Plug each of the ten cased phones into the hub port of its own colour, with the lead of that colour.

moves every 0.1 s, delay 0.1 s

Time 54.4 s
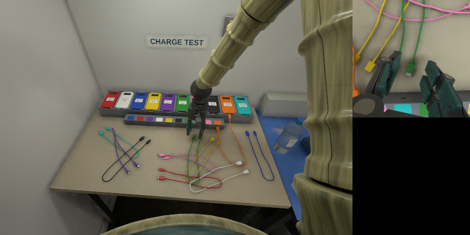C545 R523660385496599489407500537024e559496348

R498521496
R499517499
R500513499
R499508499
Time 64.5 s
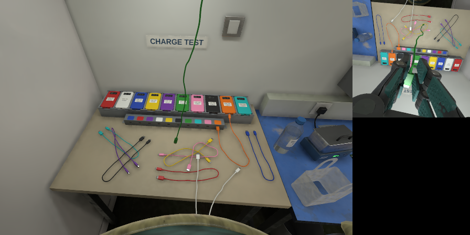C545 R516497358504599514404500528014e615473296

hold
R500500500
hold
hold
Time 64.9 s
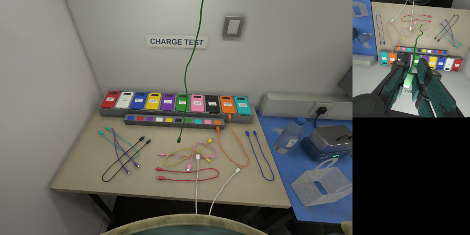C545 R516497358504599514404500528014e615473296

hold
hold
hold
hold
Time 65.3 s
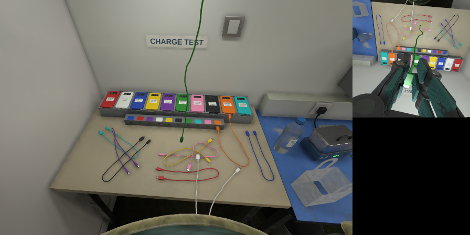C545 R516497358504599514404500528014e615473296

hold
hold
hold
hold
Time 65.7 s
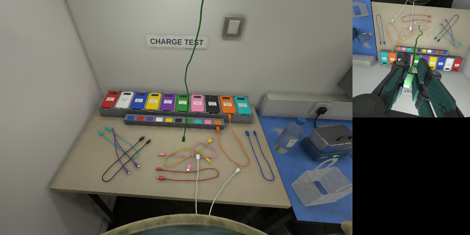C545 R516497358504599514404500528014e615473296

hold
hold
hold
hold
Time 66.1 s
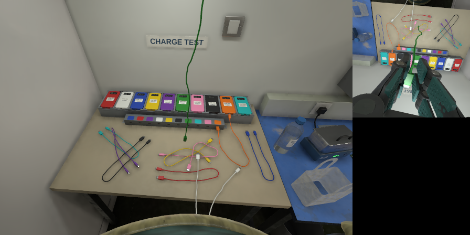C545 R516497358504599514404500528014e615473296

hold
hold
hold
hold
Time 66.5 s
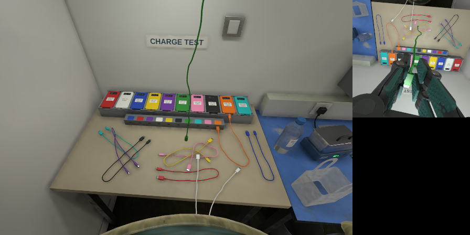C545 R516497358504599514404500528014e615473296

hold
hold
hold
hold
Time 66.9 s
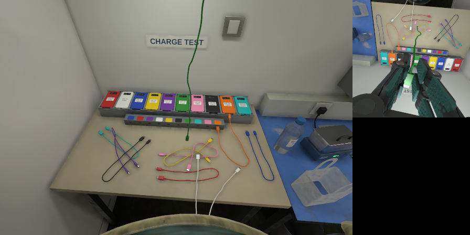C545 R516497358504599514404500528014e615473296

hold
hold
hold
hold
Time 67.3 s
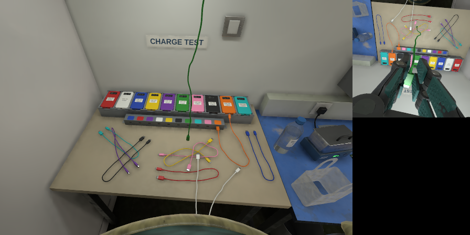C545 R516497358504599514404500528014e615473296

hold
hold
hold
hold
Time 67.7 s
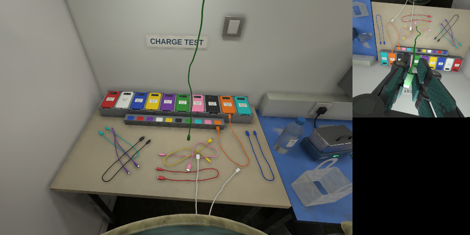C545 R516497358504599514404500528014e615473296

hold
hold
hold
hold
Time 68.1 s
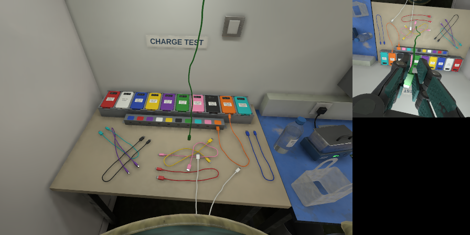C545 R516497358504599514404500528014e615473296

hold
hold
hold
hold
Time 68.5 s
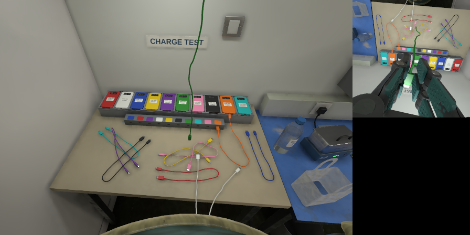C545 R516497358504599514404500528014e615473296

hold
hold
R496499499500513500500
R492499498500524500500
R485499495501518500500e484487493
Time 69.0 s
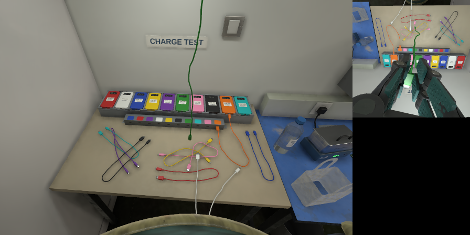C545 R515497358506599513408500540014e613472294

R481500494
R480501494
R478502494
R472509492e483494504
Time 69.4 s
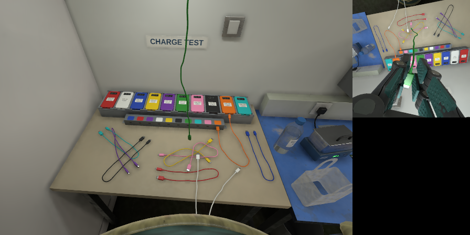C545 R507498355507599513413500550014e606467293

R467520491e483498511
R463534491e485506525
R461545492499500501500e483506527
R463552493e480502521
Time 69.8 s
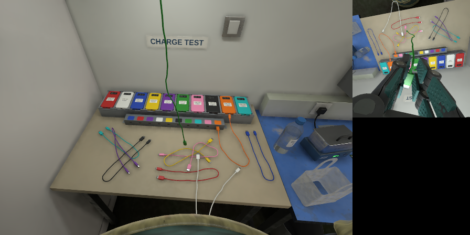C545 R490511351508599513413500550014e597467301

R464554491499500501500e479501517
R468554491499500501500e479502517
R473554494498500502500e481504517
R477555496e482505518
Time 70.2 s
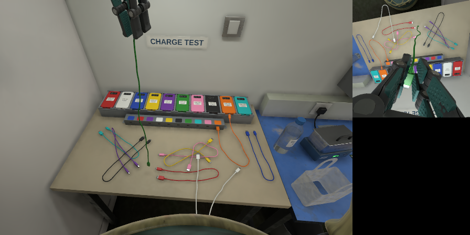C545 R478532349507599511413501550014e589467307

R481555498e482506519
R489553502499499501500e488509520
R498552508498500502500e496512521
R511549515498500502500e505515520
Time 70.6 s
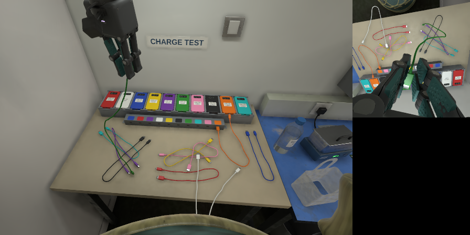C545 R471556349506599509413501549014e582470315

R520546520e512518519
R525542523499500501500e517520519
R527539525498500501500e520520518
R527538525498500501500e516515512
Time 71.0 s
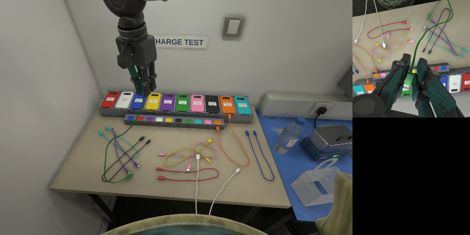C545 R481578359504600506413500549014e588480326

R528538526499500501500e513513509
R528538526499498501500e516518513
R527538526499496500500e518523517
R527540526499494500500e518526518
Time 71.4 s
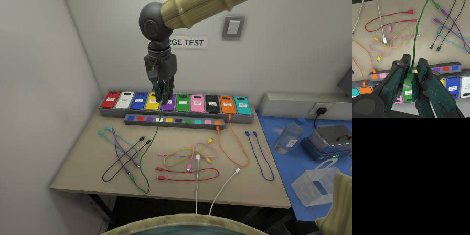C545 R492593369502600504412500548014e593485330

R526541524499491501500e518527517
R523542522499488501500e517529518
R522544520499486500500e514531519
R520547519499485500500e512531519
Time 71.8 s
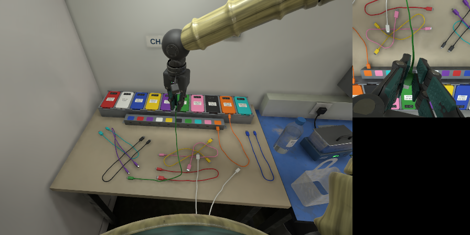C545 R504614381501600501405500531014e602501340

R518548517499484500500e509531518
R516548515499486500500e507530517
R515549514499489501500e504530517
R514550514499493500500e501528517
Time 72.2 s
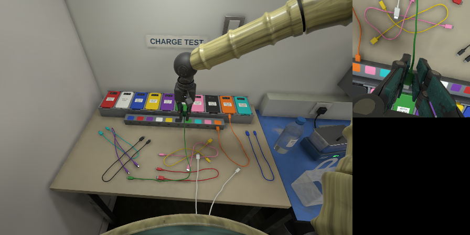C545 R511635388500600499401500511014e605515348

R512551512500497500500e497528517
R508550509500499500500e494526516
R505547506e492526516
R502536504
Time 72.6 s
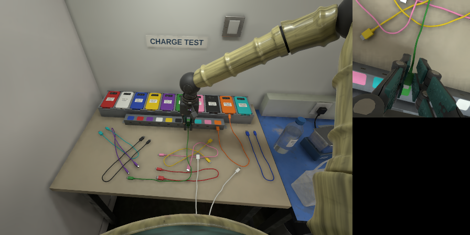C545 R515655392500600498400500508014e604524354

R500525502
R500512502
R499503503
hold
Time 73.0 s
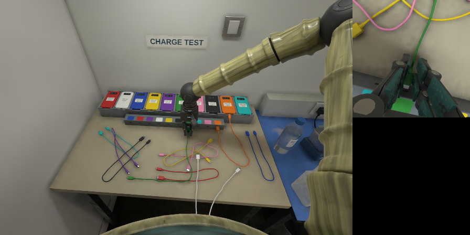C545 R516664394500600498400500508014e601531358

R500499501
hold
hold
R499500501
R498500502
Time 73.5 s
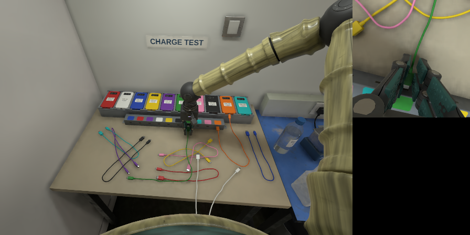C545 R516664394500600498400500508014e601531358

R499500503
R500500503
R500499504
R500499505
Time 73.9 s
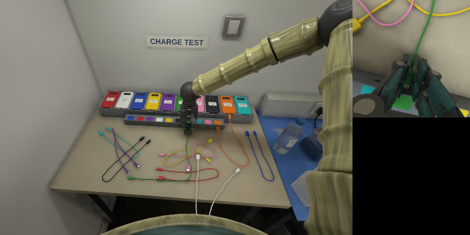C545 R515664395500600498400500508014e600531358

R501499508
R501500510
R501500510
hold
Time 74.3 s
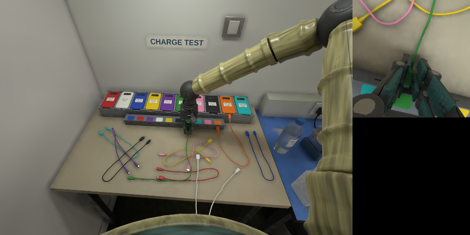C545 R515664396500600496400500508014e600532359

hold
hold
R501500515e501503501
R501499520
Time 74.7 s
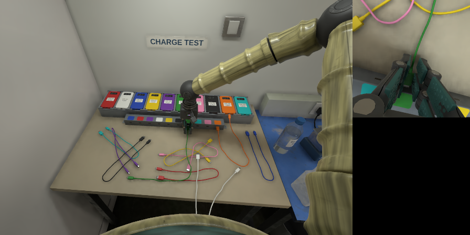C545 R516664397500600496400500508014e600532359

R501500521
R501500518
R500500510
R500500503505500500512
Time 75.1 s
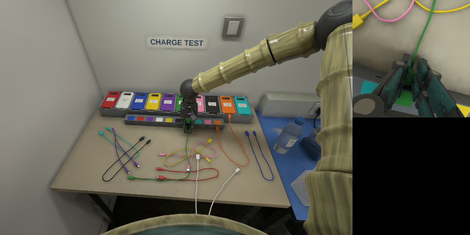C545 R516664398500600494400500508014e601534360

R500500502
hold
hold
hold
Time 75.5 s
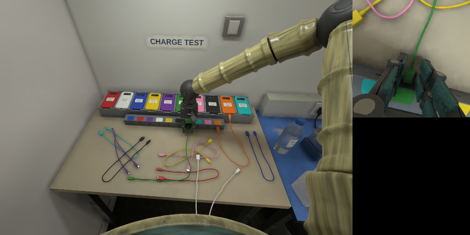C545 R516664398500600498400500508027e600532359

hold
hold
R499500498494500501500
R499500497489500501500
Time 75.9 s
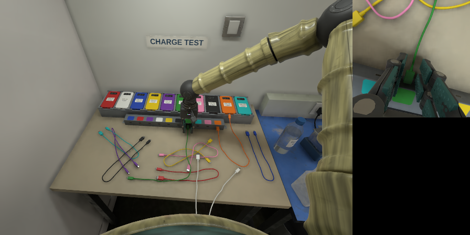C545 R516664398500600497400500508027e600532359

R500501499492500501500
R500500500
hold
hold
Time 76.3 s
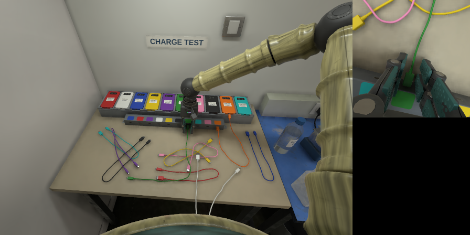C545 R516664397498599488400499508027e601535359

R500500500500500500473
hold
hold
hold
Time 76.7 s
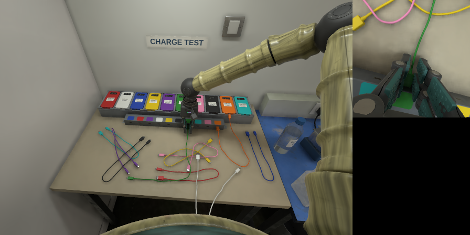C545 R516664397498599488400499508015e602535359

R500500502e500504501
R500500505e500503501
R500500509e498503502
R501500514501501499500e498503502
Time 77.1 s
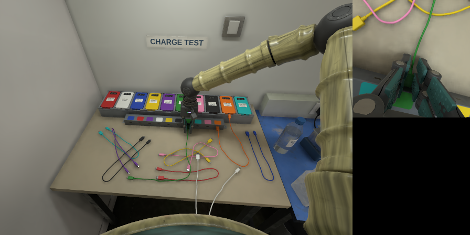C545 R516664398498599487400499507014e602536360

R501500516e498502501
R501500517e499500500
R501501513e500497499
R501501505
